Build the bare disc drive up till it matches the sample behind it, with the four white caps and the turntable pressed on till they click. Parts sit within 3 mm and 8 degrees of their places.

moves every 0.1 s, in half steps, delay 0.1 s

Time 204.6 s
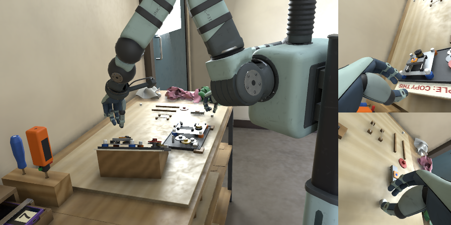C520 R545618571500600500434500575023t512522604i520557605m505557605r492534556e626547555 L459579451500600499558499419020t512477604i520444606m505445605r492466555e513478426

R514504504500502500500
R509510503
R504516501
R501518497
R501518497
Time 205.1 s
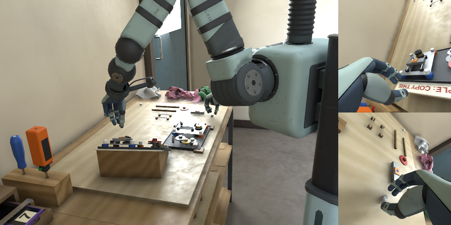C520 R546621572500600500434500575023t512522604i520557605m505557605r492534556e627549555 L459579451500600499558499419020t512477604i520444606m505445605r492466555e513478426

R502516499
R502512499
R502506499
hold
hold
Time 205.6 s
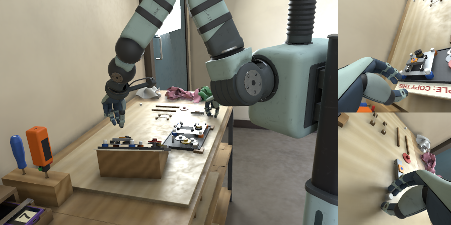C520 R546624572500600500434500575023t512522604i520557605m505557605r492534556e627550555 L459579451500600499558499419020t512477604i520444606m505445605r492466555e513478426

Rt500502500i500499500m500498500
R500500500t500505500i500496500m500495500
hold
R500500500t500506500i500495500m500495500
Rt500506500i500495500m500495500
Rt500506500i500495500m500495500
Rt500507499i500495500m500495500
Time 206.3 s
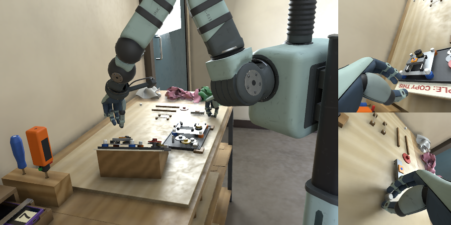C520 R546624572500600500434500575013t512524605i520551605m505550605r492534556e626550555 L459579451500600499558499419020t512477604i520444606m505445605r492466555e513478426

Rt500509499i500495500m500495500
Rt500509499i500495500m500495500
Rt501505498i500499499m500499499
Rt501509497i499498499m499498498r500500498
Rt502512496i499497498m499497497
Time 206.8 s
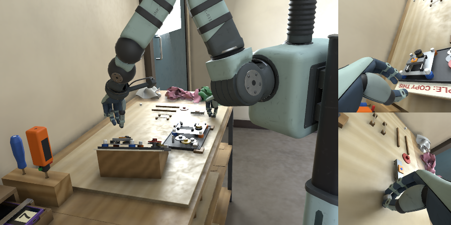C520 R546624572500600500434500575007t512527605i520547606m506546606r492534556e626550555 L459579451500600499558499419020t512477604i520444606m505445605r492466555e513478426

Rr500500497
R502494499t501511497i499495499
R502486499r500500498
R499476498t501509497i499494498m500496499r500500498
R501470497r500500498
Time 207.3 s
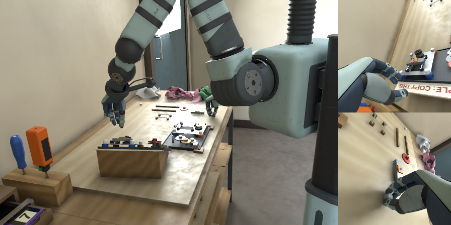C520 R546623572500600500434500576004t512530605i520548606m505546605r492534552e627549555 L459579451500600499558499419020t512477604i520444606m505445605r492466555e513478426

R501470497
R502474499r500500498
R502486499
hold
Rr500501498
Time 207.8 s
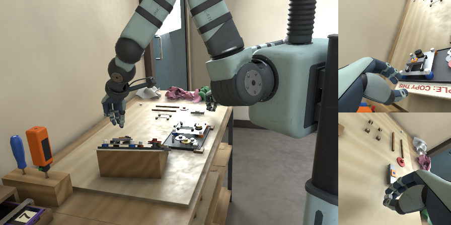C520 R546617572500600500434500575004t512529605i521547605m505545605r492534549e627546555 L459579451500600499558499419020t512477604i520444606m505445605r492466555e513478426

hold
R501498496
R496494482
R490490468r500501499
R482484451e472498498
R477482434e460498498
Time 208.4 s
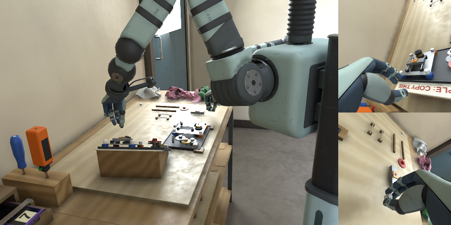C520 R544616568500600500434500576004t512529605i521547605m505545605r492535547e624545555 L459579451500600499558499419020t512477604i520444606m505445605r492466555e513478426

R473484422
R470488413
R470494413e426472484
R471498417e419450475
R477500434e431452474 L502500499
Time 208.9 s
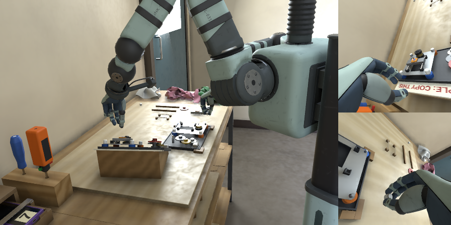C520 R536613546500600500434500575004t512529605i521547605m505545605r492536547e605539551 L459579451500600499558499419020t512477604i520444606m505445605r492466555e513478426

R484502450499500498500e446466475
R491506465e460482481
R495512478e477490488
hold
R501502497
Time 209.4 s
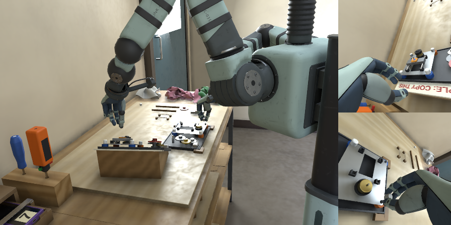C520 R532615536500600500434500575004t512529605i521547605m505545605r492536547e596533547 L458579451500600499558499419020t512477604i520444606m505445605r492466555e513478426

hold
hold
R506500500
R508504499
R511504501
R511504501
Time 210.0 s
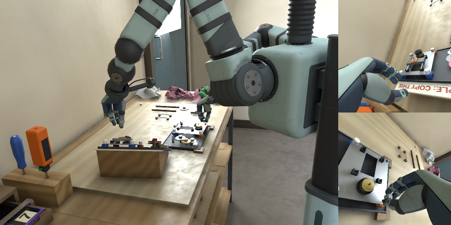C520 R533615536500600500434500575004t512529605i521547605m505545605r492536547e596534547 L458579451500600499558499419020t512477604i520444606m505445605r492466555e513478426

hold
R504502499
R503504501
R501506504
R501506504
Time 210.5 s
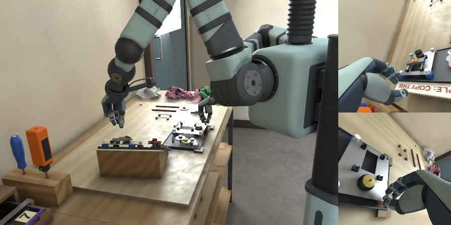C520 R534617537500600500434500575004t512529605i521547605m505545605r492536547e597535548 L458579451500600500558499419020t512477604i520444606m505445605r492466555e513478426

R502506499
R503504497
R503504497
hold
Rt500508498i498494498m500496498r500501500
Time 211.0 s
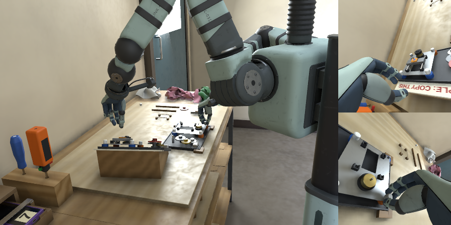C520 R534618537500600500434500575004t512530604i521547605m505545605r492536547e597535548 L458579451500600499558499419020t512477604i520444606m505445605r492466555e513478426

hold
hold
Rt500504499i499497499m500498499
Rt501500500i501500500m499500500r500499500
Ri500501500m500501500
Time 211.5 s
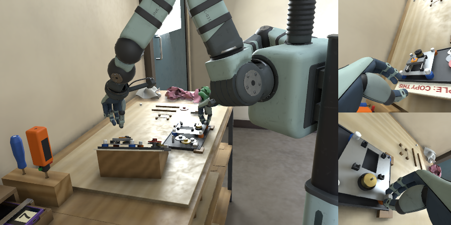C520 R534618537500600500434500575005t512529605i520547606m505546605r492536547e597535548 L458579451500600499558499419020t512477604i520444606m505445605r492466555e513478426

Rt500499500i500501500
Ri500501500m500501500
Rt500499500i500501500m500501500
Rt500495499i500505499m500506499
Rt500494499i500508499m500511499r500499504
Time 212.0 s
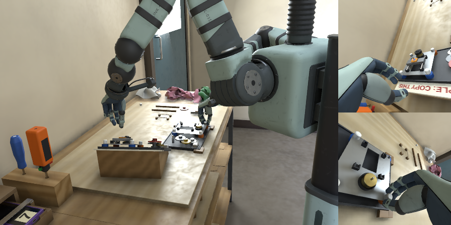C520 R534618537500600500434500575009t512527605i521550606m505548606r492536547e597535548 L458579451500600500558499419020t512477604i520444606m505445605r492466555e513478426

Rt500495500i500506500r500498505
Rm500505500r500498505
Rr500499505
Rt501500500m500499501
R502494499
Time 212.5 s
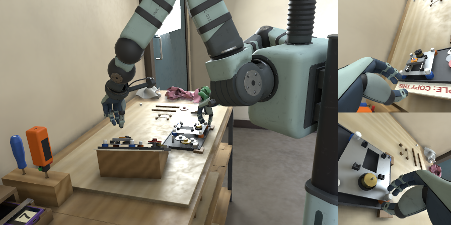C520 R534618537500600500434500575022t512522605i521557606m505557605r492533553e597535548 L458579451500600499558499419020t512477604i520444606m505445605r492466555e513478426

R502486499i499500500
R503482501
R503480501
R501482502501500502500
R501490502
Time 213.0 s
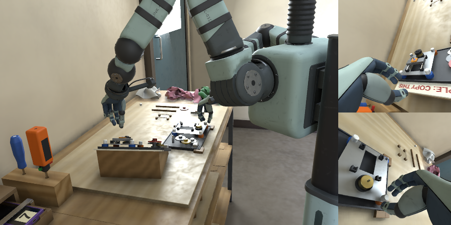C520 R534614537500600500434500575022t513522605i520557606m505557606r492533555e598533547 L458579451500600499558499419020t512477604i520444606m505445605r492466555e513478426

hold
hold
Rt500504500i500496500m500496500
Rt500505500i500494500m500494500
Rt500505500i500494500
Rt500505500i500494500m500494500
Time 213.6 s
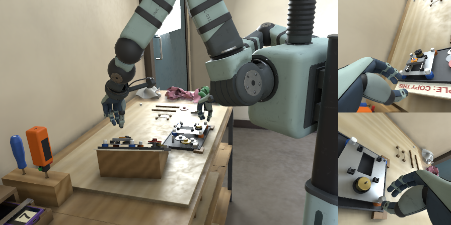C520 R534614537500600500434500575014t513526605i520553606m505553606r492533555e598532547 L458579451500600499558499419020t512477604i520444606m505445605r492466555e513478426

Rt500505500i500494500m500494500
Rt500505500i500494500m500494500
Rt500505500i500493500m500494500
Rt500505500m500495500
R502500499t500505499m500497499
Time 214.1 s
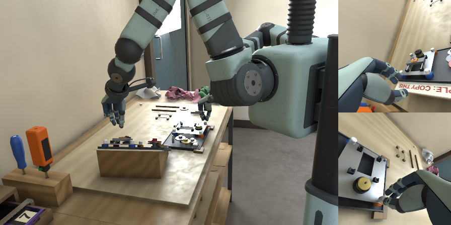C520 R534614537500600500434500575000t513532605i520544606m505544606r492533555e598533547 L458579451500600499558499419020t512477604i520444606m505445605r492466555e513478426

R502506499t500504499i499497499m500497499
R502510499t500508497i499495498m500495497r500501499
R502510499m500496498r500500497
R502510499t500504499i500498499m500498499
R502512499t500505498i499497499m500498499r500500498
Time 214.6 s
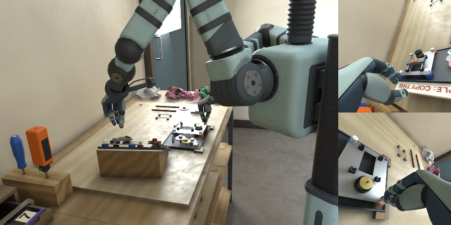C520 R534616537500600500434500575000t513535604i520541605m505541605r492534553e597534547 L458579451500600500558499419020t512477604i520444606m505445605r492466555e513478426

R503516501t501507498i499496499m500497499r500501498
R503518501m500498499
R502518499497500499500
R502520499
R502518499t501509497r500500499
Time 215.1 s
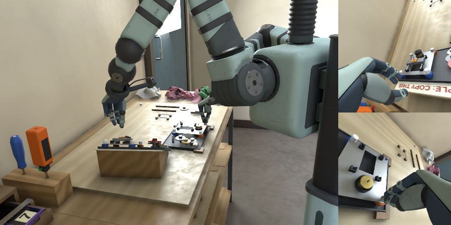C520 R534616537500600500434500575000t513534605i520540605m505539604r492535551e598534548 L459579451500600500558500419020t512477604i520444606m505445605r492466555e513478427

hold
Rt501511496i498496498m500497499r500501498
R502508499t501509497i499498499m500500499r500500499
R502490499t500498499i501508501m500510501r500500502e503500501
R506478519t500485500i502518501m500516501r500499505
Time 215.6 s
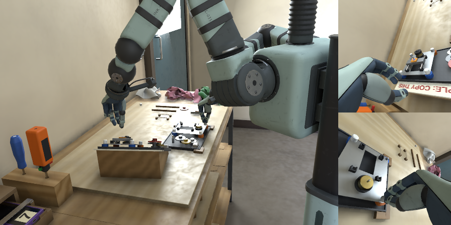C520 R534616537500600499434501575000t513535604i520542605m505542604r492535549e598534548 L458579451500600499558499419020t512477604i520444606m505445605r492466555e513478427

R512474551t500480500i501519501m500517501
R518482576i500515500m500517501r500499504
R521494592i499510499
R519502601498498501500t500496500i499505499
R520504603497498499500
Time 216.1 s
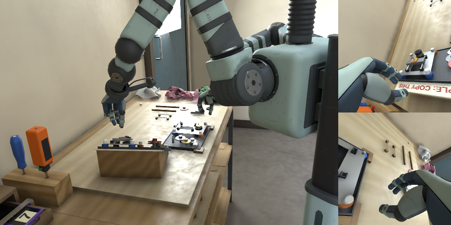C520 R537613558500600499434501575035t513515604i520563605m505564605r492533555e612534552 L459579451500600500558499419020t512477604i520444606m505445605r492466555e513478426

R520504603
R520506603e530518507
R519508601500500500500e516520505
R519510601e506522505
R516512589500498500500
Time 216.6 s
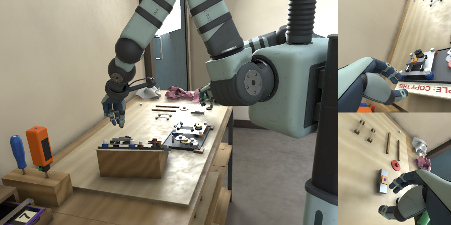C520 R542615586502600498434503575037t513514604i520564605m505564605r492533555e620538554 L459579451500600499558499419020t512477604i520444606m505445605r492466555e513478426

R515512573
R512510551500500500500
R508510533
R504506520
hold
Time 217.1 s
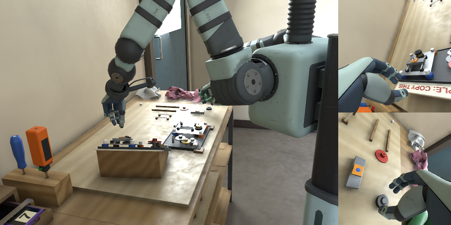C520 R545618599502600497433504574037t513514604i520564605m505564605r492533555e618541554 L459579451500600499558499419020t512477604i520444606m505445605r492466555e513478426

R502500499
hold
hold
hold
R504508499
R506516498
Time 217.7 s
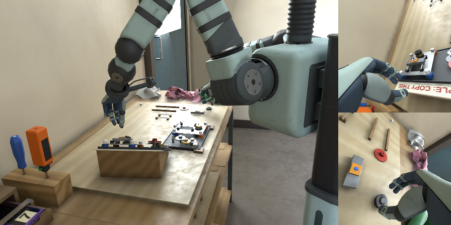C520 R545619600502600497433503574037t513514604i520564605m505564605r492533555e618541554 L459579451500600499558499419020t512477604i520444606m505445605r492466555e513478426

R504522499
R502522499
R501518497500498500500
R501512497
R501506497
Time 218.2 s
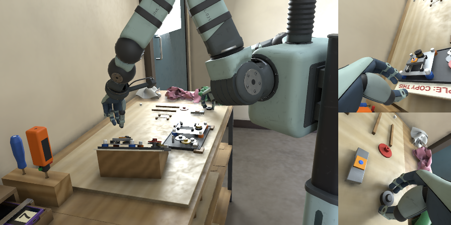C520 R545624600502600497433503574037t513514604i520564605m505564605r492533555e617544554 L459579451500600499558499419020t512477604i520444606m505445605r492466555e513478426

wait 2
R501502497t500502500i500499500m500499500
R501500497t500506500i500496500m500496500
hold
Ri500495500m500496500
Rt500504500i500495500m500496500
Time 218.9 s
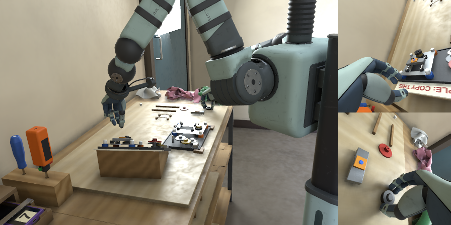C520 R545624600502600497433503574029t513520604i520562605m505560605r492533555e617544554 L458579451500600499558499419020t512477604i520444606m505445605r492466555e513478426

R503500497m500496500
Rt500504500i500495500m500496500
Rt500504500i500494500m500496500
Rt500499500m500501500
Ri499493500m500501500
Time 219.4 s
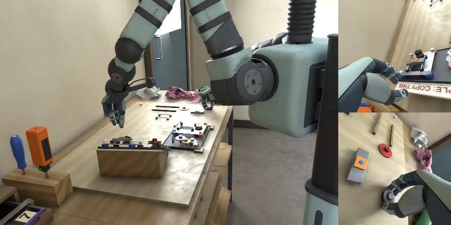C520 R545624600502600497433503574023t513522605i521558606m505557605r492533555e617544554 L459579451500600499558499419020t512477604i520444606m505445605r492466555e513478426

R501494497t500503499i499497499m500498499
R503486497t501510498i499495498m500495499r500500499
R502476499t501515496i499495498m500493498r500500497
R502470499t501511498i499496499m500496499
R502470499i499495499
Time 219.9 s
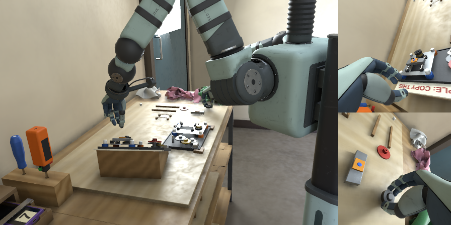C520 R545620600502600497433504574020t513523604i520557606m505556605r492534553e618541554 L459579451500600499558499419020t512477604i520444606m505445605r492466555e513478426

R501474497t501510498m500496499r500500498
R501486497r500500498
hold
R500498500i499494498m500495498r500500498
Rr500500498
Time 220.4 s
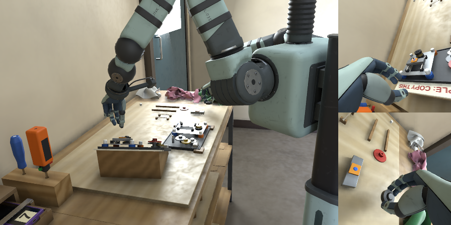C520 R545617600502600497433504574020t513523605i520557606m505556605r492534550e618539554 L459579451500600499558499419020t512477604i520444606m505445605r492466555e513478426

R501498496t501511497
R498492482500498500500r500501498
R494486466500496500500t501512497
R487480445502492499500i500494499
R483474426502490499500r500501499e504486499
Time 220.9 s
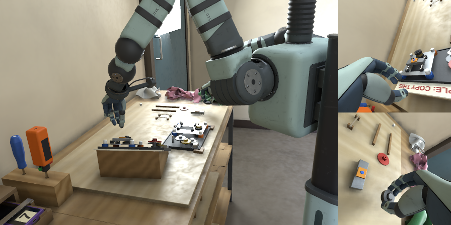C520 R544615593503600498430503572020t513523605i520557605m505556605r492534548e619537554 L459579451500600499558499419020t512477604i520444606m505445605r492466555e513478426

R478472412500488500500m499495498e506488498
R479474406500488500500
R478476404500488500500
R477480402497486499500
R475486401497486499500t501513496i499493498m500494498r499501500
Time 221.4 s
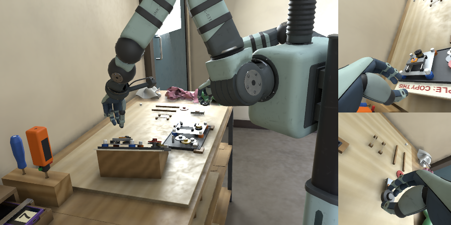C520 R537608568503600498422503563020t513523605i521557606m505555605r492535547e618532553 L459579451500600499558499419020t512477604i520444606m505445605r492466555e513478426

R475492403500486500500
R475496403500486500500
R477500402500486500500e457498491
R477502402500488500500e450504489
R479502408498488501500
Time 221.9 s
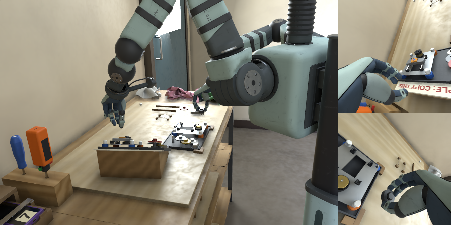C520 R530608542503600498415503553020t513524604i521556605m505555605r491536547e608530550 L459579451500600499558499419020t512477604i520444606m505445605r492466555e513478426

R482502424500488500500
R488504441500492500500
R491508459500494500500
R497512476
R501510489
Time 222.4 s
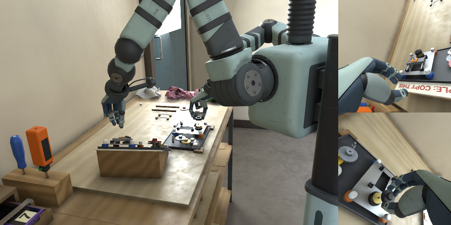C520 R526609528503600499412503547020t513524604i521556605m505555605r491536547e599530547 L458579451500600500558499419020t512477604i520444606m505445605r492466555e513478426

hold
hold
hold
R503504497
R505510494
R503510497
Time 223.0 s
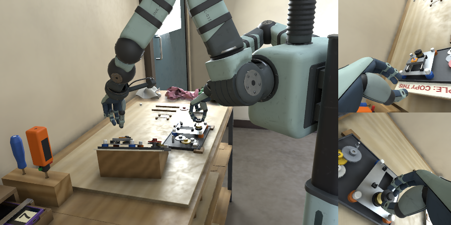C520 R526611527503600499412504547020t513524604i521556605m505555605r491536547e598531547 L458579451500600499558499419020t512477604i520444606m505445605r492466555e513478426

R501508502
R501506502
R502506499
R504506499
R504504499
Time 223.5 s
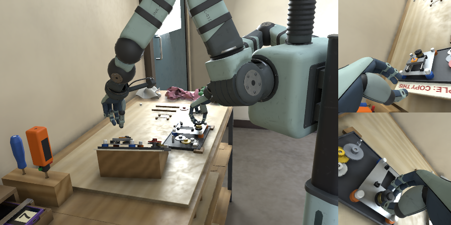C520 R526613527503600499412503547020t513524604i521556605m505555605r491536547e598532547 L458579451500600499558499419020t512477604i520444606m505445605r492466555e513478426

hold
hold
hold
Rt500512497
Rt500505499i499497500m500498500
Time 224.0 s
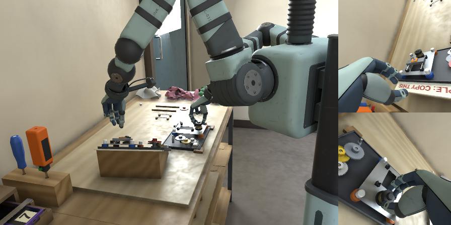C520 R526614527503600499412503547020t513524604i521556605m505555605r491536547e598532547 L458579451500600499558499419020t512477604i520444606m505445605r492466555e513478426

Rt500499500i500501500m500501500
hold
hold
Rt500499500i500501500m500501500
Rt500498500i500502500m500502500
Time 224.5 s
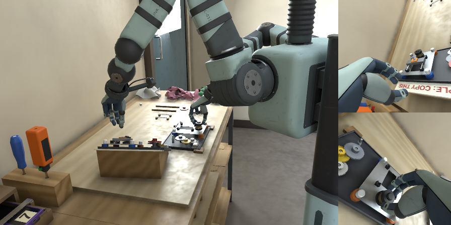C520 R526614527503600499412504547023t513522604i521558606m505557605r491536547e598532547 L458579451500600499558499419020t512477604i520444606m505445605r492466555e513478426

Rt500494500i500506500m500506500r500499501
Ri500505500m500506500r500499504
R502500499m500504500r501498505
Ri499501500r501498506
Ri499500500r500499504
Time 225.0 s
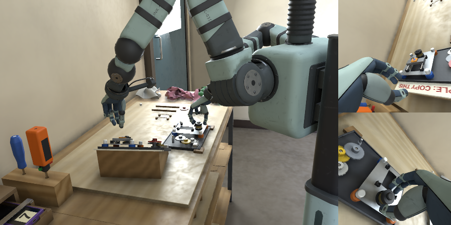C520 R526614527503600499412504547035t512516604i521564606m505563605r492534552e597532547 L458579451500600499558499419020t512477604i520444606m505445605r492466555e513478426

Rr500500503
R502492499r500500502
R502484499
R501480502501500502500
R499478504502500506500
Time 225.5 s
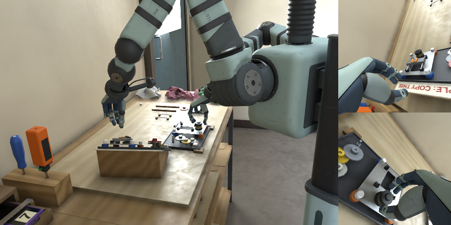C520 R526611527503600499412503547035t512516604i520564606m505563605r492534555e598531547 L458579451500600499558499419020t512477604i520444606m505445605r492466555e513478426

R499484503502500506500
R501492502501500504500
R502498499
hold
hold
hold
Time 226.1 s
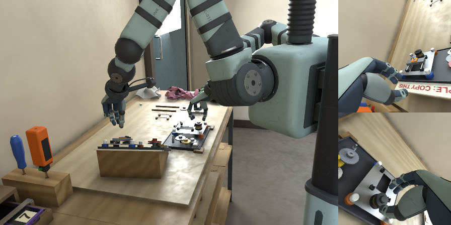C520 R525609528500600500412500547035t512516604i520563606m505563605r492534555e599530547 L458579451500600499558499419020t512477604i520444606m505445605r492466555e513478426

Rt500502500i500497500m501498500
Rt500505500i500494500m501495500
hold
Rt500505500i500494500m500495500
Rt500504500i500494500m500495500
Rt500504500i500494500m500495500
Rt500504500i500494500m500495500
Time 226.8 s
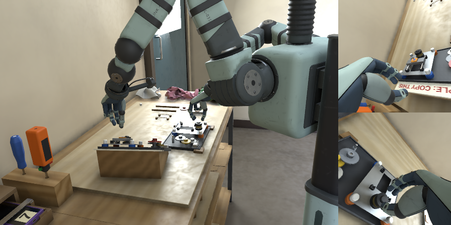C520 R525610528500600500412500547021t513522605i520555606m506556605r492534555e599530547 L458579451500600499558499419020t512477604i520444606m505445605r492466555e513478426

Rt500504500i500494500m500495500
Rt500504500i500494500m500495500
Rt500505500i500493499m500495500
Rt500505500i500493499m500495500
Rt500505500m500495500
